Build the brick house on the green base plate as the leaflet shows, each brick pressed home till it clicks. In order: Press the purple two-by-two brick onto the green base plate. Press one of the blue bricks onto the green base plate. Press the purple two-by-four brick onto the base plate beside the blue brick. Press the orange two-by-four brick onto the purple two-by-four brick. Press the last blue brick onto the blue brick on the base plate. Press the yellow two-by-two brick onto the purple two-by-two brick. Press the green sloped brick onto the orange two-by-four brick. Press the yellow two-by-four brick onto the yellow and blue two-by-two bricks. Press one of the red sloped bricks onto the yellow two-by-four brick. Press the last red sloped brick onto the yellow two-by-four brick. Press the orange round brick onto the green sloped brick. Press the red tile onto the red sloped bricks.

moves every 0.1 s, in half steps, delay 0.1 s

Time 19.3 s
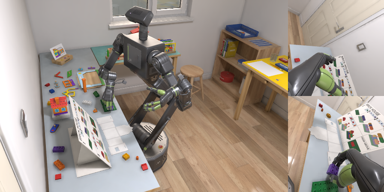C534 R442756601499600500490500401026t515526624i524567625m506567625r490542556l478541551e419736691 L505674514401504516513465593096t515512623i521394624m504394625r487393622l472396602e567725575

R489496540500464500500
R489500540500464500500
R489504537499466498500
R489510530501468497500
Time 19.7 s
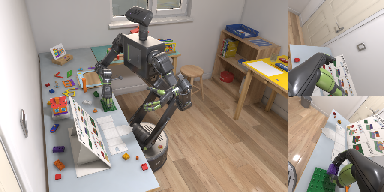C534 R440755609499600500516500401026t515526624i524567625m506567625r490542556l478541551e411731699 L505674514401504516513465593096t515512623i521394624m504394625r487393622l472396602e567725575

R490520524502472499500
R494524516500480500500
R498520511499490498500
R499512506
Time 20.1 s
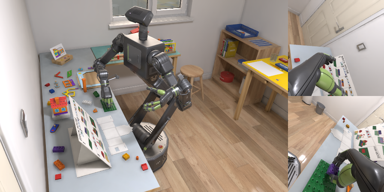C534 R439759613500600500534500406026t515526624i524567625m506567625r490542556l478541551e407727706 L505674514401504516513465593096t515512623i521394624m504394625r487393622l472396602e567725575

hold
hold
hold
R499502503500498500500
R499504503
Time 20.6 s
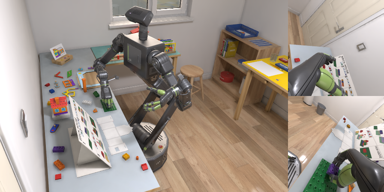C534 R439761614500600500534500406026t515526624i524567625m506567625r490542556l478541551e407727707 L505674514401504516513464593096t515512623i521394624m504394625r487393622l472396602e567725575

R499504503498498501500
R499504503
R499504503498500501500
R499504503498500501500
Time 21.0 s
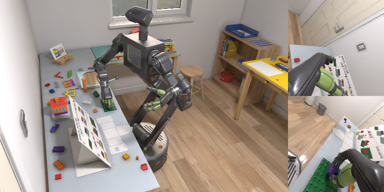C534 R439762614500600499535499407026t515526624i524567625m506567625r490542556l478541551e407727707 L505674514401504516513465593096t515512623i521394624m504394625r487393622l472396602e567725575

R499504503
R499504503
R498504501
R498504501
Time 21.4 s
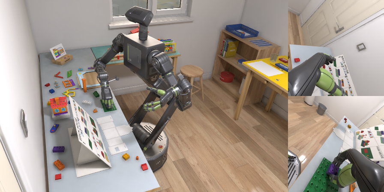C534 R439763614499600498536499407026t515526624i524567625m506567625r490542556l478541551e408728708 L505674514401504516513465593096t515512623i521394624m504394625r487393622l472396602e567725575

R498506501
R498506501
hold
R499504503
hold
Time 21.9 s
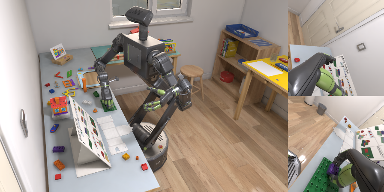C534 R439764614499600498536499407026t515526624i524567625m506567625r490542556l478541551e408728708 L505674514401504516513465593096t515512623i521394624m504394625r487393622l472396602e567725575

hold
R499508503t503529490i498485496m499486495l500501500
R499512503t504535486i497482494m499484493
R499514503m499484493r500501500
R498516501t504535486
R498516501
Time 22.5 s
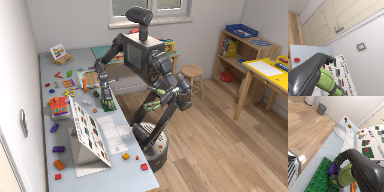C534 R439765614499600498536498407025t515526624i523566625m506566625r490543556l478542551e408728709 L505674514401504516513465593096t515512623i521394624m504394625r487393622l472396602e567725575

R497518502
R497520502
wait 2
R497514502t502519495i499491498m500492498
R497508502t500500501i500499500m500499500
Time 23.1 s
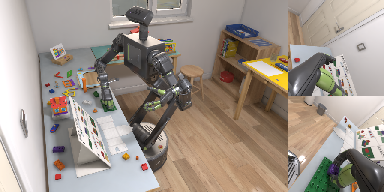C534 R439765614499600498536498407025t515526624i523566625m506566624r490543556l478542551e408728709 L505674515401504516513465593096t515512623i521394624m504394625r487393622l472396602e567725575

R497504502t500498500i500502500m500502500
R497498502t500497500i500504500m500504500
R495480503t500490499i500511500m500511500r500499502l500499501
R492460503497502499500t500485499i500517500m500516500r500500504l501498505
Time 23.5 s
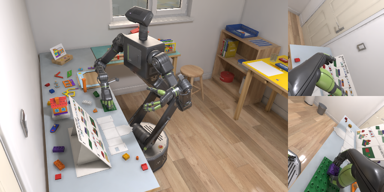C534 R439764614499600499536499407033t515522624i523570625m506570625r490543556l478542551e408728708 L505674514401504516513464593096t515512623i521394624m504394625r487393622l472396602e567725575

R477444506491508501500t500489500i500511500m500511500r500499504l500499503
R455440509485514506500t500495500l501498503
R430450512480518506500r500497504l501498503
R412468517479522508500t501501500r500498505
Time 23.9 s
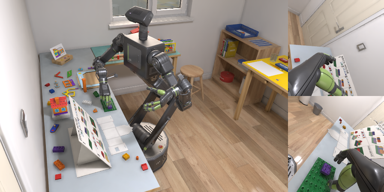C534 R433754615497600493530494405059t514509624i523583625m506583625r490542561l478540555e405725712 L505674514401504516513465593096t515512623i521394624m504394625r487393622l472396602e567725575

R402478520476524512500
R400482521476522514500l500500501
R402482520477522516500r500500501
R406486522477522519500l500501501
